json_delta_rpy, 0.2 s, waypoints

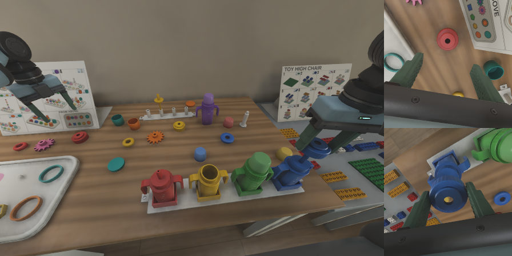R 363 -331 1048, 1 -2 -100, 26 97 -1, 57. L 650 431 1007, 0 0 -100, 80 -60 0, 78. Base. Head -7 43. Camera 205 -10 1291, 73 -9 -68, -12 -99 0

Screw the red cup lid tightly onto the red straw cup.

{"right": {"position": {"x": 0.4, "y": 0.3, "z": 0.4}, "grip": 0.49}, "left": {"position": {"x": 0.3, "y": 3.0, "z": -53.0}, "rotation": {"roll": -0.1, "pitch": -0.5, "yaw": 5.5}}, "base": {"forward": 0.1, "left": 0.0, "turn_left": 0.0}, "head": {"pan": 0.0, "tilt": 0.1}}
